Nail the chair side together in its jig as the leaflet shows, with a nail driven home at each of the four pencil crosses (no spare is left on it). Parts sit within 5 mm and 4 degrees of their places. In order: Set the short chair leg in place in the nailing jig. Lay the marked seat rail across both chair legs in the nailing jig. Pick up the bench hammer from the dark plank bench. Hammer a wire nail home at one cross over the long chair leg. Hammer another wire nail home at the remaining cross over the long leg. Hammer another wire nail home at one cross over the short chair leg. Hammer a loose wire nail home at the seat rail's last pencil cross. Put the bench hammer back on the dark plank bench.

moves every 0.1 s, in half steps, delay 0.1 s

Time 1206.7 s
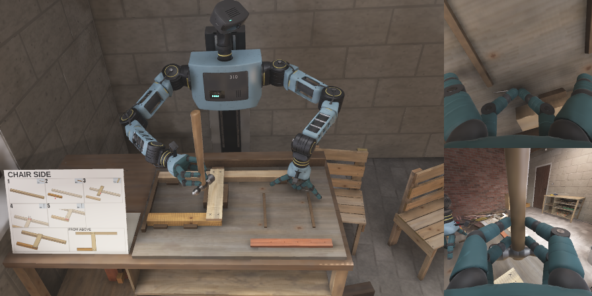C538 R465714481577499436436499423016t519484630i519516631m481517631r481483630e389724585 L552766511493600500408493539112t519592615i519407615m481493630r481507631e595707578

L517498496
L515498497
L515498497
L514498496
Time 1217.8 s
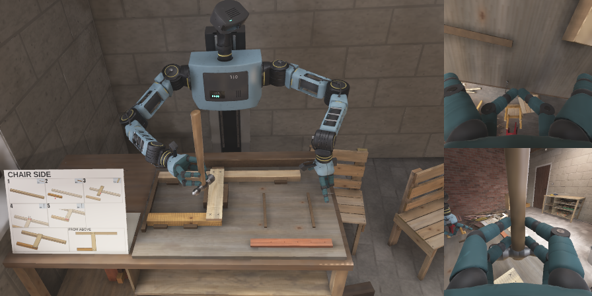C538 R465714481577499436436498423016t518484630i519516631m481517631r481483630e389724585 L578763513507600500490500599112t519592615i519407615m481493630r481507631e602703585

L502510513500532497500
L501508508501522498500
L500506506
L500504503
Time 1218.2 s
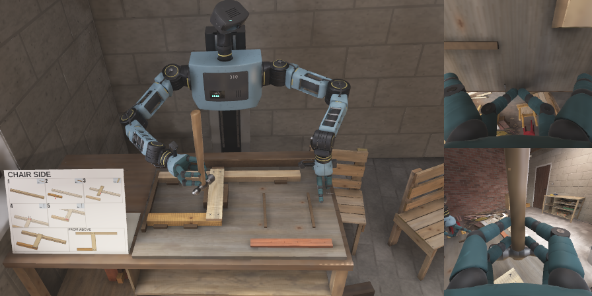C538 R465714481577499436436498423016t518484630i519516631m481517631r481483630e389724585 L578765515509600499508500600112t519592615i519407615m481493630r481507631e603704586

L499504502
hold
hold
L500498503
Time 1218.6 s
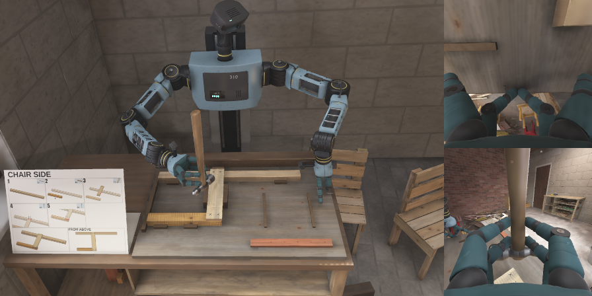C538 R465714481577499436436498423016t518484630i519516631m481517631r481483630e389724585 L578766515509600500509499600112t519592615i519407615m481493630r481507631e603704586

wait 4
L499500502
hold
hold
hold
L499498504
hold
hold
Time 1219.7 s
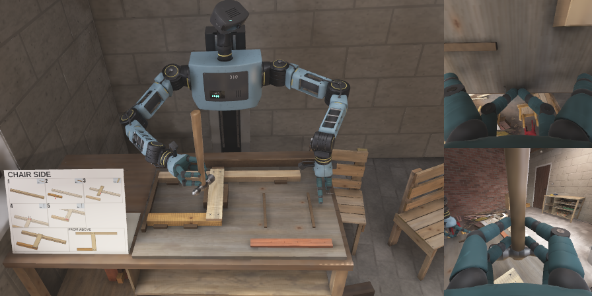C538 R465714481577499436436498423016t518484630i519516631m481517631r481483630e389724585 L578766515509600500509500600112t519592615i519407615m481493630r481507631e603704586

hold
L500500503
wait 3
L499500502
hold
hold
L500502503r500498499
Lr500497499
Lr500496498
Lm500502499
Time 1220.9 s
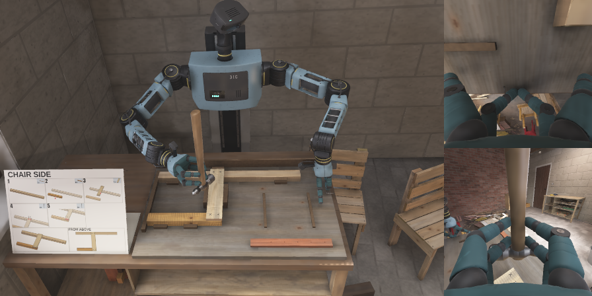C538 R465714481577499436436499423016t518484630i519516631m481517631r481483630e389724585 L578766515509600500509500600112t519592615i519407615m481493630r481507630e603704586

Lm500503499
Lr500499500
Lm500504499
Lr500499500
L500498503r500499500
L500496503m500504499r500499500
L500494503m500503499
L500490503m500501500r500499500
L499488502
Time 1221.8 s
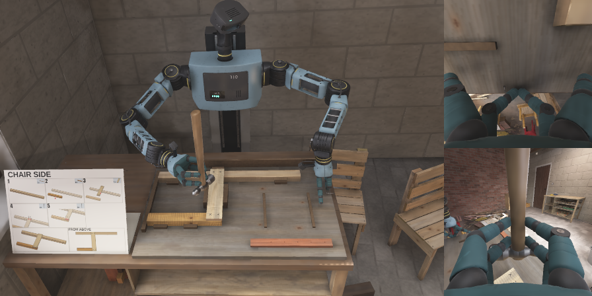C538 R465714481577500436436499423016t518484630i519516631m481517631r481483630e389724585 L578766514509600500509500600112t519592615i519407615m481494630r481507631e603704586

L500488500m500500499r500499499
L504488495m500500499
L509488492
L513490488
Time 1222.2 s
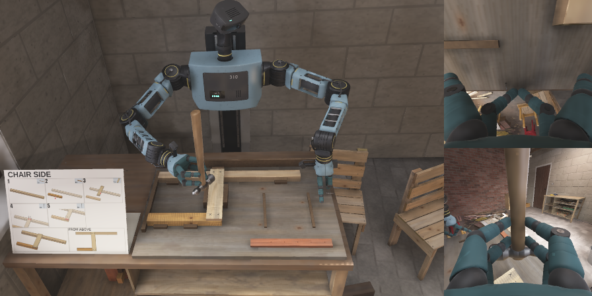C538 R465714481577499436436498423016t518484630i519516631m481517631r481483630e389724585 L579764514508600500509500600112t519592615i519407615m481493630r481507630e602704586

L515492486m500501500
L513492485
L513492485
L509498487
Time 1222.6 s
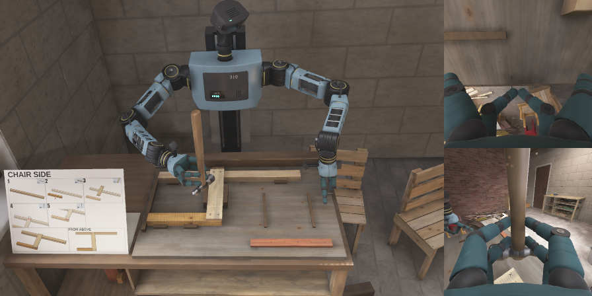C538 R465714481577500436436499423016t518484630i519516631m481517631r481483630e389724585 L581763511508600500509499600112t519592615i519407615m481493630r481507630e601704584

Ri499463478r499537477 L505502488
Ri499463478r499537477 L502506491
Rr499537477 L502504494
Ri499463477m499462475r499537476 L501502498
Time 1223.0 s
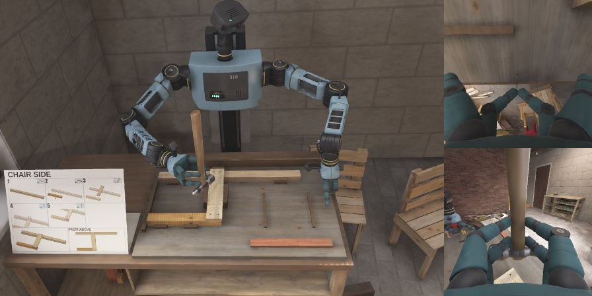C538 R465714481577500436436499423016t518484630i519516631m481517631r481483630e389724585 L583764508508600500509499600112t519592615i519407615m481493630r481507630e600704582

hold
hold
Lm500493501r500507501
hold
hold
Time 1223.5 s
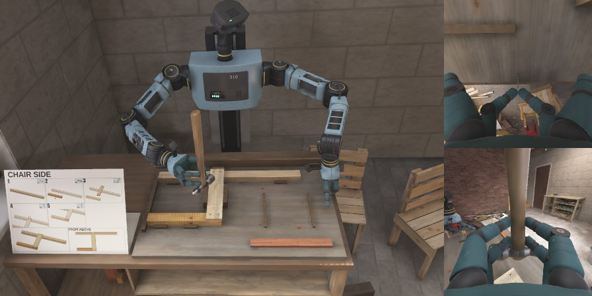C538 R465714481577500436436498423016t518484630i519516631m481517631r481483630e389724585 L583764508508600500509500600112t519592615i519407615m481490631r481510631e599704582

hold
Lm500499500r500501500
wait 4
L499502502
L499504502
L497506503
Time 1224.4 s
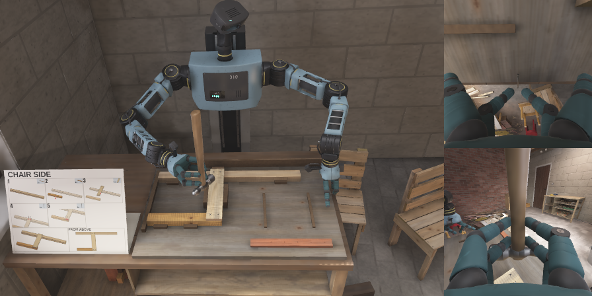C538 R465714481577499436436498423016t518484630i519516631m481517631r481483630e389724585 L583764508508600500509500600112t519592615i519407615m481486631r481514631e599704582

L499506504
L499508504
L500508503
L499506502
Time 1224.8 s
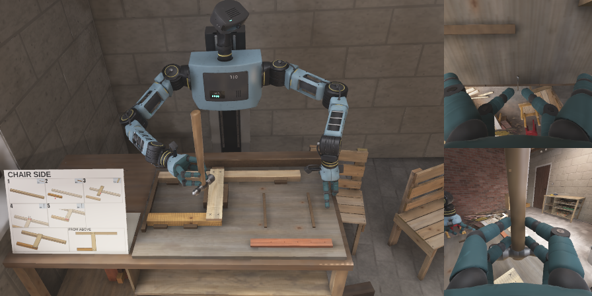C538 R465714481577500436436499423016t518484630i519516631m481517631r481483630e389724585 L583765508509600500509499600112t519592615i519407615m481486631r481514631e599704582

L499504502
L497504503
L499504504
hold
